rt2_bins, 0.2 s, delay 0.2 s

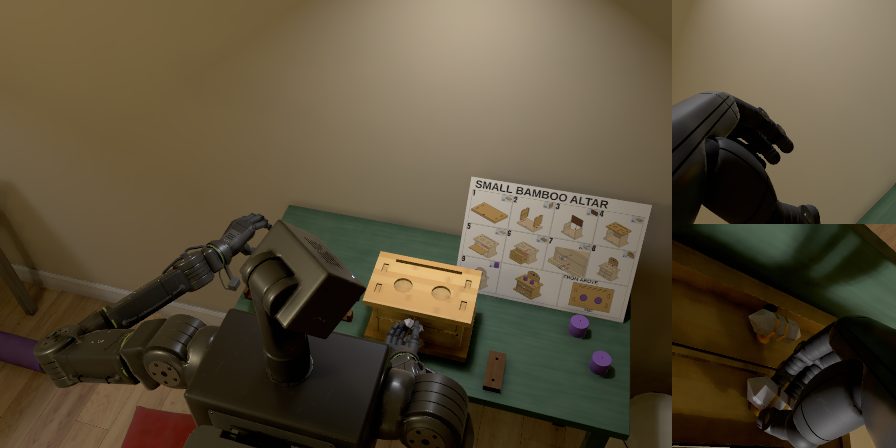R 465 -100 111, 99 -5 11, 12 45 -89, 13, tips 13 26 104, 17 52 105, 3 51 105, -11 48 102, -23 49 92. L 510 272 267, 66 -24 -71, -67 24 -70, 43, tips 12 -11 104, 18 -67 105, 3 -67 105, -10 -67 102, -24 -69 92. Base. Camera -415 -268 1342, 66 25 -70, 30 -95 -6

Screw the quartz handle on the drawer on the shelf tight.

0 128 129 128 208 128 128 255 128 128 128 128 128 128 128 128 128 128 128 128 128 128 128 128 128 128 128 128 128 118 128 128 128 128 128 128 128 128 128 128 128 128 128 128 128 128 128 128
